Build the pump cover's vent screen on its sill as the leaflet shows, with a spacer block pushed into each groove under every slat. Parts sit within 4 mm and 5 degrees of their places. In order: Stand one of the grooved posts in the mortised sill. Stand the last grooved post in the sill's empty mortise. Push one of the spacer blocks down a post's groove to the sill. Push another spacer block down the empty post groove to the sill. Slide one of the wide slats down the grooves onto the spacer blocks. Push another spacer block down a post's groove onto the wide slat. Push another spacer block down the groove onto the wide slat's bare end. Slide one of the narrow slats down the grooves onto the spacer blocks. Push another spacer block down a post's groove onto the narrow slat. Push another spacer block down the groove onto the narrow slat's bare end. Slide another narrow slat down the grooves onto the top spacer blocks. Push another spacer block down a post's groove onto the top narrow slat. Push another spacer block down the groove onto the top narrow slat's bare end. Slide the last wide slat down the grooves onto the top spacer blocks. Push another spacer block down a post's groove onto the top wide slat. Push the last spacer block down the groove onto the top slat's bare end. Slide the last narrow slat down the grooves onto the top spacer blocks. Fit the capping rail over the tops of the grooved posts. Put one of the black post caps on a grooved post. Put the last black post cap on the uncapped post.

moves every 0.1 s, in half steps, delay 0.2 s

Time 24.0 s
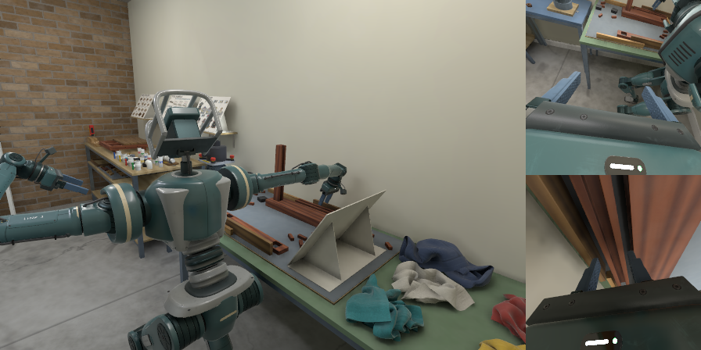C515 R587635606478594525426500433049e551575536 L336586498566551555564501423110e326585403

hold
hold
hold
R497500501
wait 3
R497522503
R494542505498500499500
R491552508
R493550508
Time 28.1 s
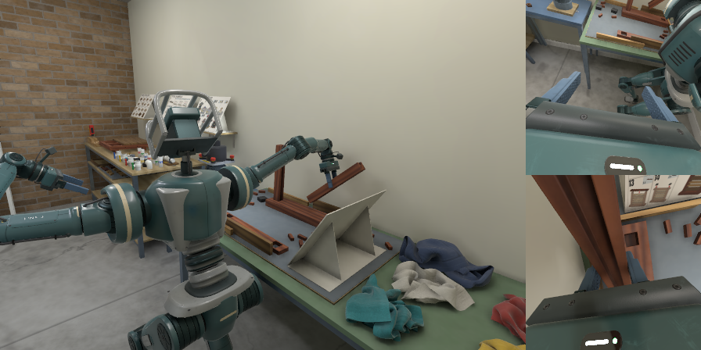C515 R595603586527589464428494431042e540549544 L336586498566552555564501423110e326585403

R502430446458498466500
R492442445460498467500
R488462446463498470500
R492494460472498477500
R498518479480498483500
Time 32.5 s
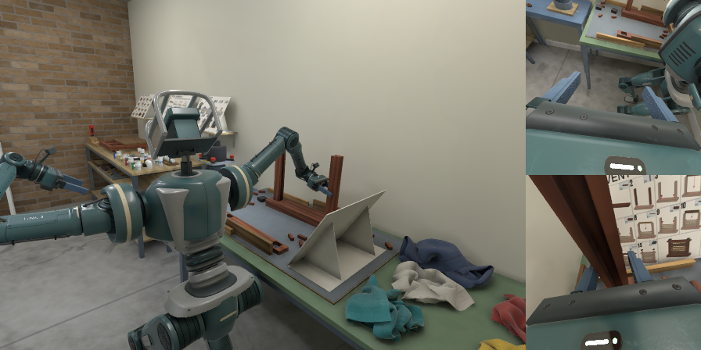C515 R590606568565532431427501432055e528541556 L336586498566551555564501423110e326585403

hold
R493494510
R477488526
R463488539502502501500
R456498547501504503500
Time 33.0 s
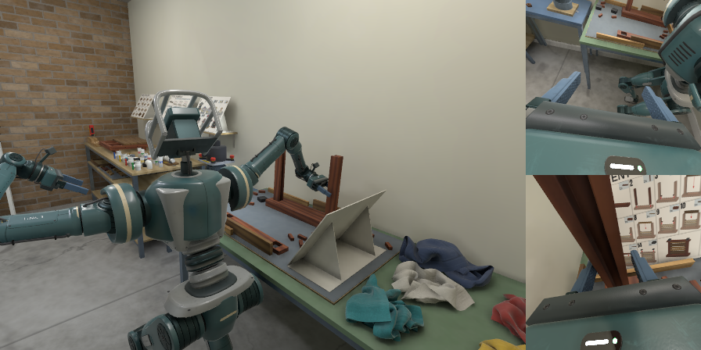C515 R590606569565532431427501432060e528541556 L336586498566551555564501423110e326585403

R458526541506512506500
R462568528517526514500
R455584515526534518474
R436568505528538517500e527530494
R419538498531540516500
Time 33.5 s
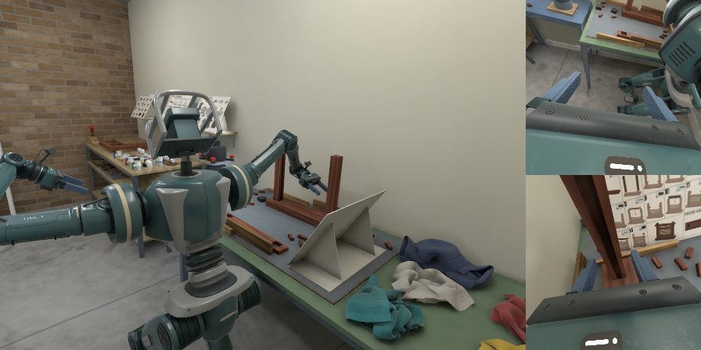C515 R579611579556540427420501439060e528546561 L336586498566551555564501423110e326585403

R411514495533540515500
R411498495534540513500
R409490497534540511500
R404486497536538507500
R400482498536538505500
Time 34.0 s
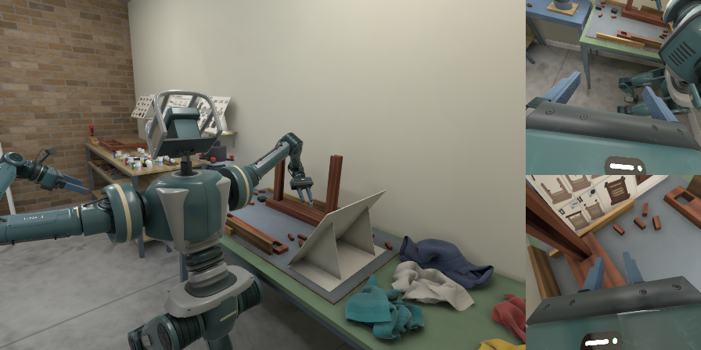C515 R559621579522567429404502472034e533546555 L336586498566551555564501423110e326585403

R399490500530532503500
R398508498518520503500
R407530496508508502500
R424548495504502501500
R441552494
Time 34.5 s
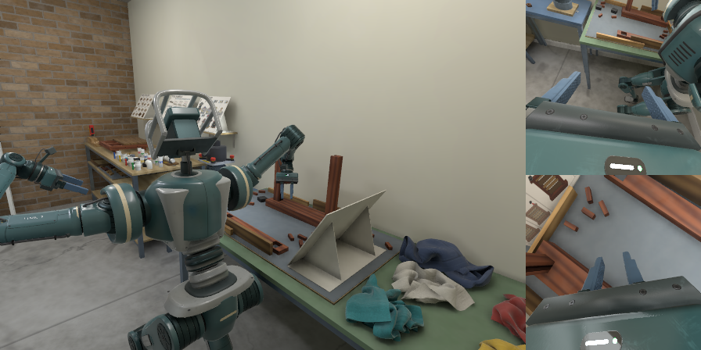C515 R532620579501585448400502501034e532537542 L336586498566551555564501423110e326585403

R462544494
R478530497
hold
hold
hold
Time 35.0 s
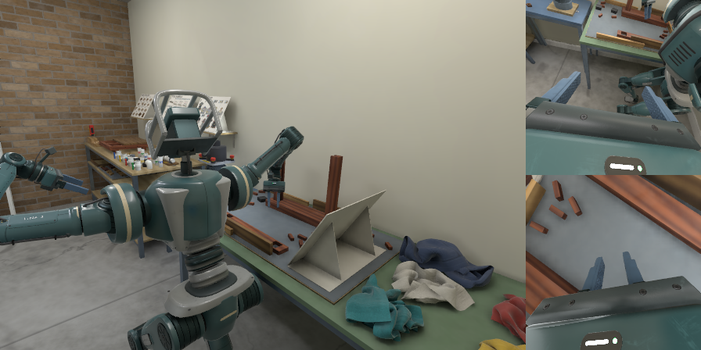C515 R518631578501586449400502502034e532540547 L336586498566551555564501423110e326585403

hold
hold
B493501500
B481503500
B467506500
B455508501
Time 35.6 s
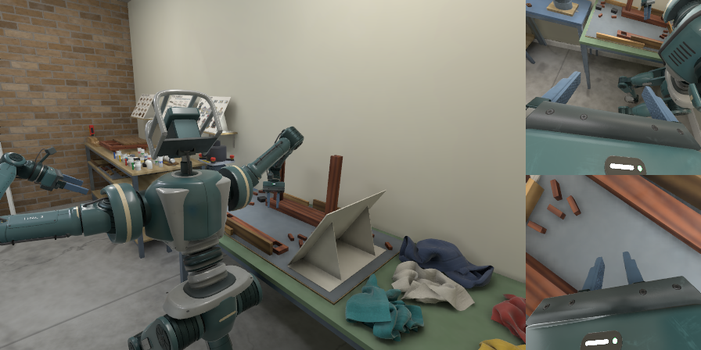C515 R518632577501586449400501501034e532540546 L336586498566551555564501423110e326585402

R501500498 B447509501
B441510501
B439510501
B441510501
B447509500
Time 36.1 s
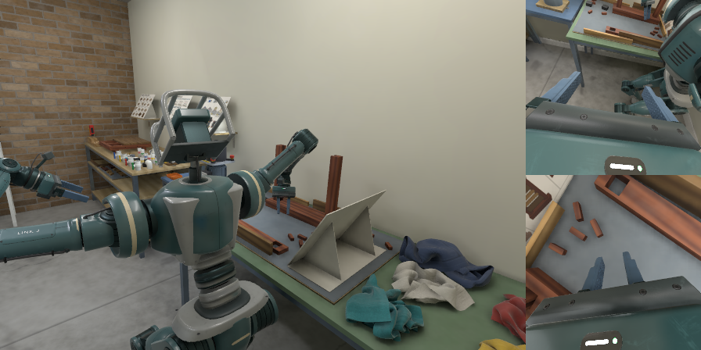C515 R530632559501586449400501501034e545540526 L348586479566551555564501423110e340585381

B454508500
B465506500
B478504501
B491502500
hold
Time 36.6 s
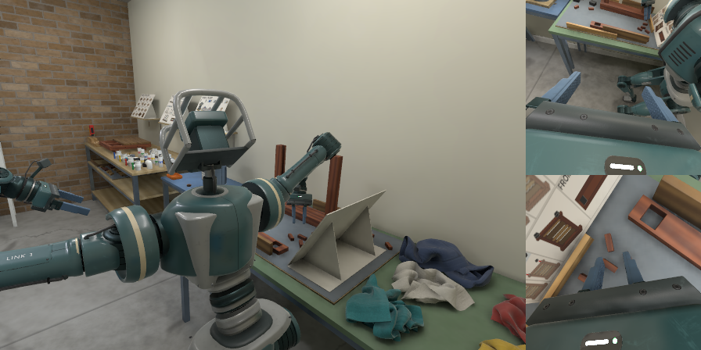C515 R546632533500586449400501501034e560540502 L365586452565551556564501423110e355585358

hold
hold
hold
hold
R501526490
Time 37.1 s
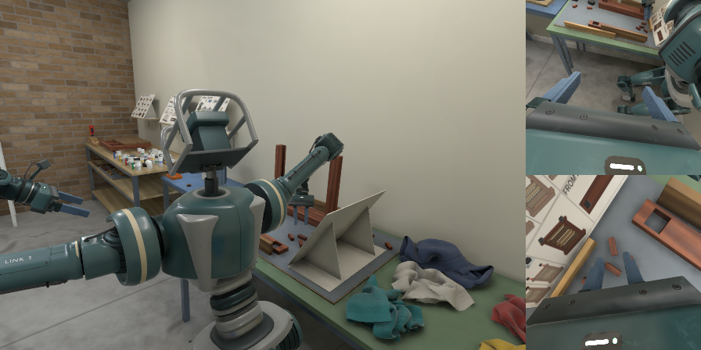C515 R547632531501586449400501501034e561540501 L366586451566551555564501423110e356585356

R502552482
R504554480
R502542486
R500524492
hold
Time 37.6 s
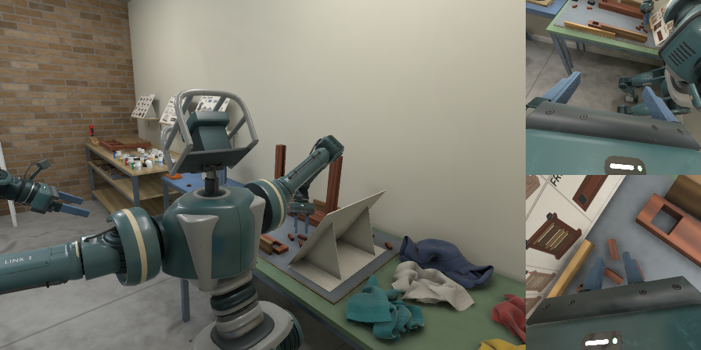C515 R548640528501586449400501501034e562542503 L366586451566551555564501423110e356585356

hold
hold
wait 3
R500516494
R500532487
R500536485
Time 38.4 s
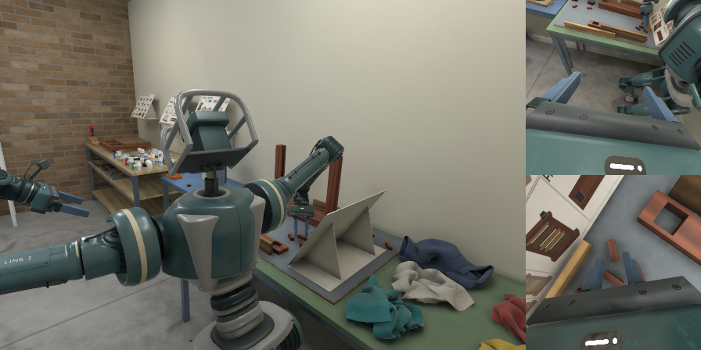C515 R548643527501586449400501501034e563543504 L366586451566551555564501423110e356585356

R499528489
R500516494
R501506498
hold
R500500500501500498466
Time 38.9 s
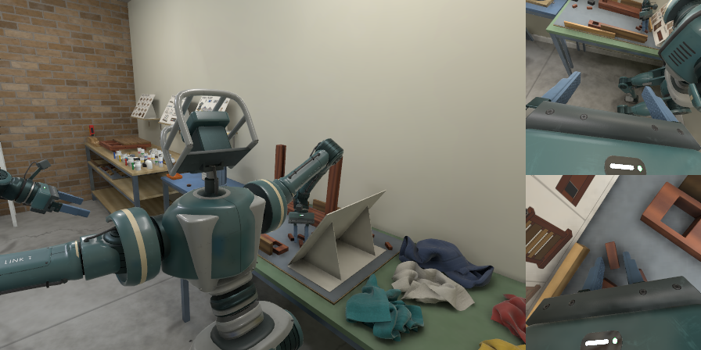C515 R548650524501586449400501501034e563546506 L366586451566551555564501423110e356585356

hold
hold
hold
hold
hold
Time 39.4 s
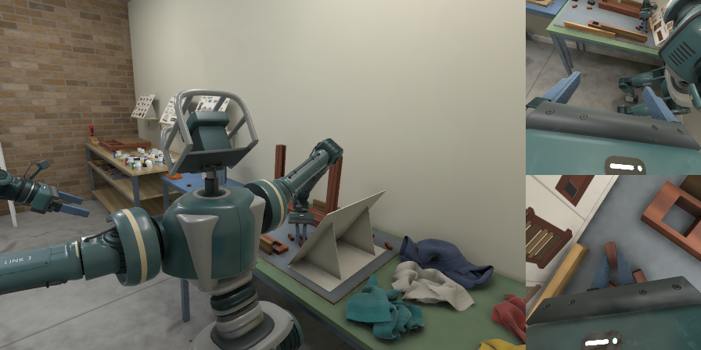C515 R548650524501586449400502501015e563546507 L366586451566551555564501423110e356585356

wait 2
R501474503
R502448507
R509434530
R515436559499498502500
R521444582499486502500
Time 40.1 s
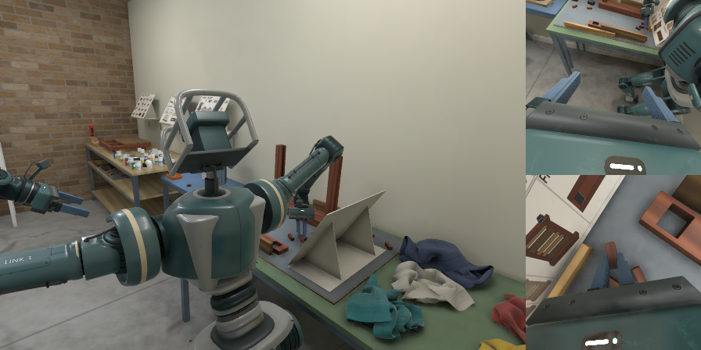C515 R548643526501586450400502501015e562543504 L366586451566551555564501423110e356585356

R521454594500474500500
R525458600500462500500
R530458599500454500500
R535456597500450500500
R539454596501448498500
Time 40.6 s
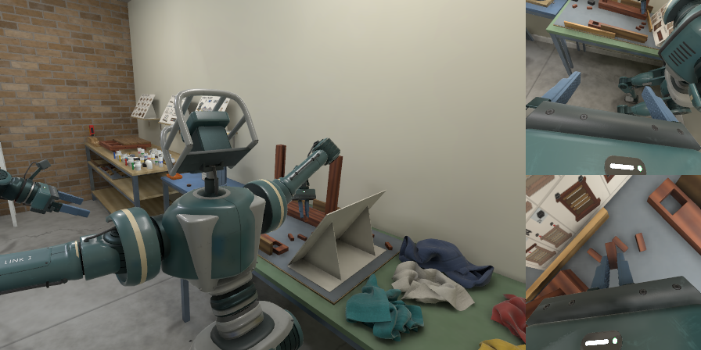C515 R554629549511586451402501479015e561546510 L366586451566551555564501423110e356585356

R546456594501450498500
R551460591501454498500
R557478585500462500500
R562500576501470498500
R554518555503484499500
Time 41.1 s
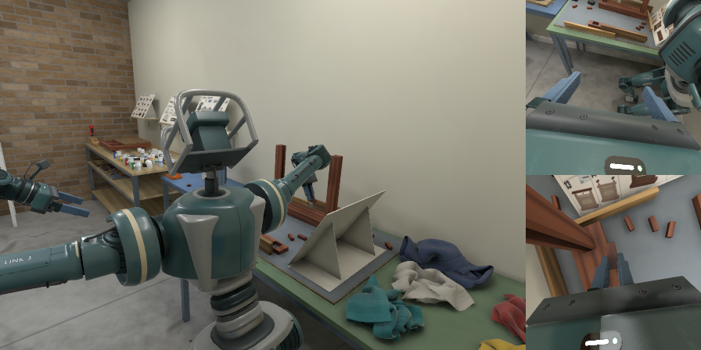C515 R566617575531586460420501439015e557554522 L366586451566551555564501423110e356585356

R539524531503494499500
R521516513
R507506504
hold
hold
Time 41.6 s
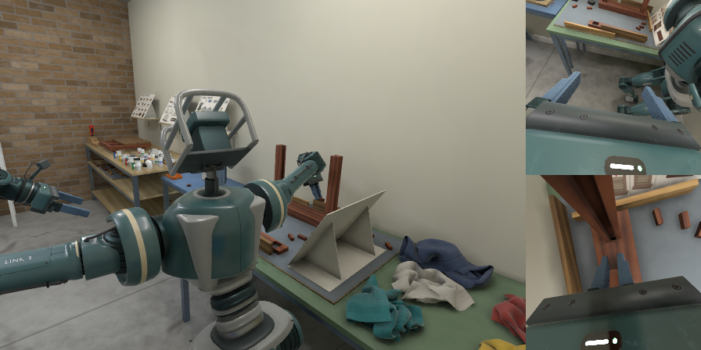C515 R576620584536586463427501432015e554562530 L366586451566551555564501423110e356585356

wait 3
R505520497500510500500
R511540493498520499500
R513554492498524499500
R513554492500524500500
R513550492500522500500
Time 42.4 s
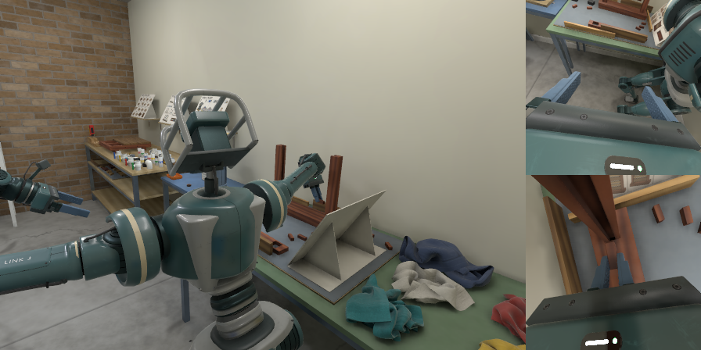C515 R577624584533586461422501437015e554565532 L366586451566551555564501423110e356585356

R511544491500520500500
R512532489500512500500
R514520488
R511510493
R506506500
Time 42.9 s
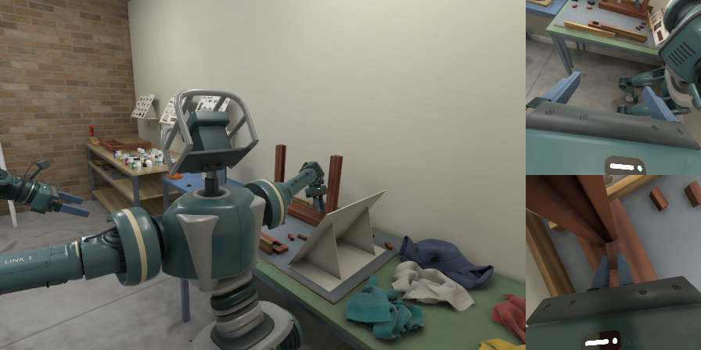C515 R580637581525586455412501452015e554574534 L366586451566551555564501423110e356585356

R506504502498496499500
R506502502500490500500
R503502497501478498500
R503502490501468498500
R504504487501468498500
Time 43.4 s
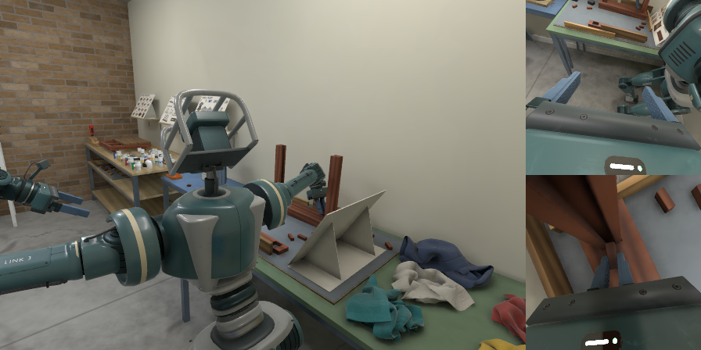C515 R582638580526585455413500450015e555574533 L366586451566551555564501423110e356585356

R505504485500476500500
R504502489500486500500
hold
hold
R500500500
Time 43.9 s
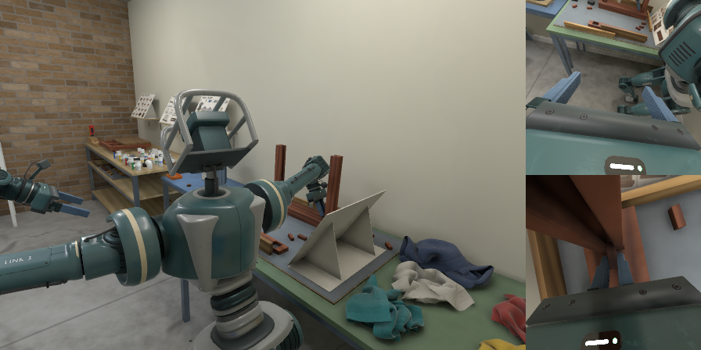C515 R583639577537585463427501432015e558566528 L366586451566551555564501423110e356585356

hold
R500504500
R500508500500500500515
hold
hold
hold
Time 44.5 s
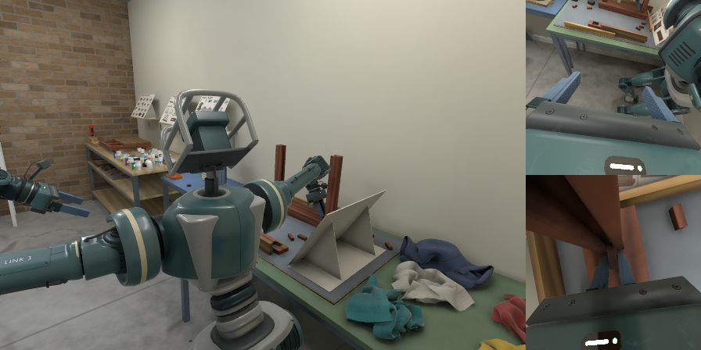C515 R583640577537585463427501431022e558566528 L366586451566551555564501423110e356585356

R499496502
R491478510
R481456515
R462440507
R444438491500502500500
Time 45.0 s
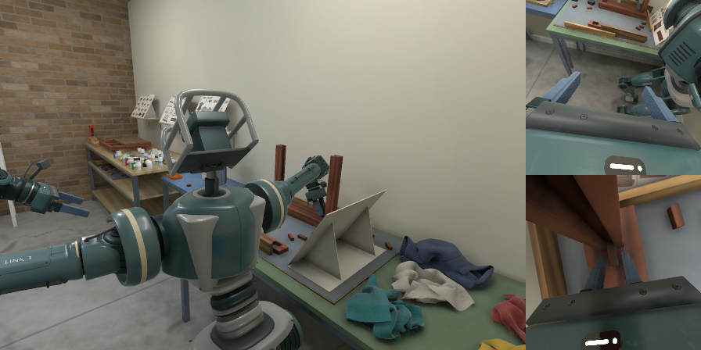C515 R582637579537585463427501431030e558566528 L366586451566551555564501423110e356585356

R425460464499514502500
R418488441499526502504
R416504428499536502500
R414510427500542500500
R411512428500544500500
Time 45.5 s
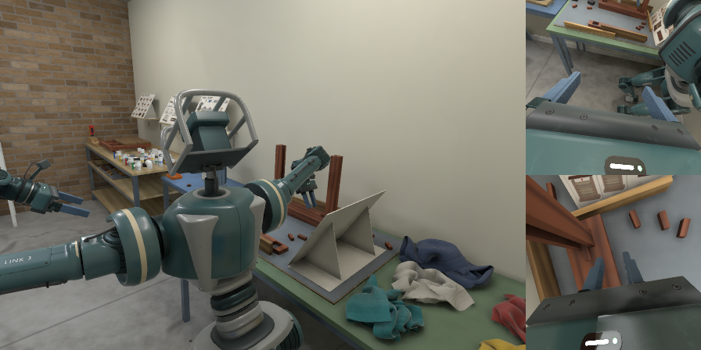C515 R564627570531586459419501441034e556556524 L366586451566551555564501423110e356585356

R411514430499542502500
R416514428499534502500
R425518426499526502500
R453536437499514502500
R479552452
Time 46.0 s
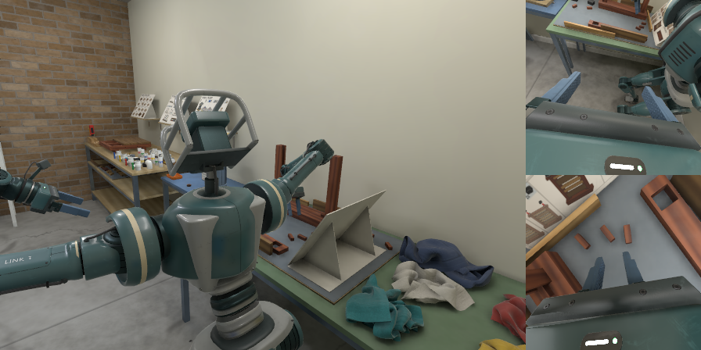C515 R541631551516586452404502472034e557548517 L366586451566551555564501423110e356585356

R496556467
R500544481
R501526490
hold
hold
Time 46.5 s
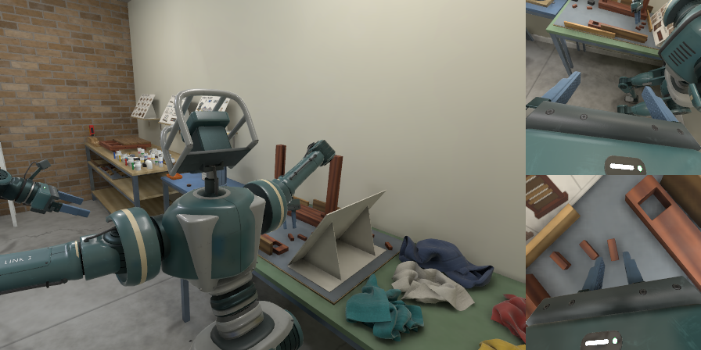C515 R537643541514586451403501475034e558549517 L366586451566551555564501423110e356585356

hold
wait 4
R502516494
R504532489
R502536488
R501530490
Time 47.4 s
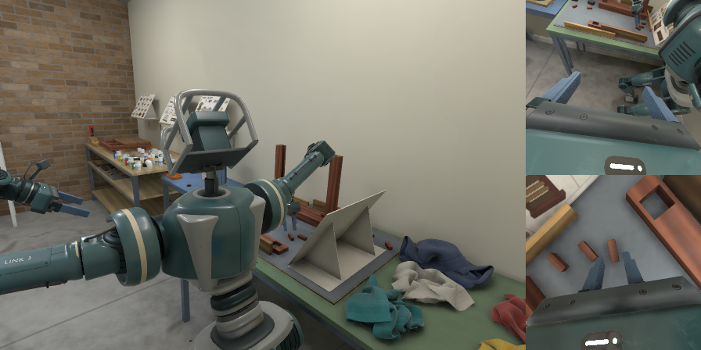C515 R537645540514586451403501475034e558549517 L366586451566551555564501423110e356585356

R502518492
hold
hold
R500498500500500500466
hold
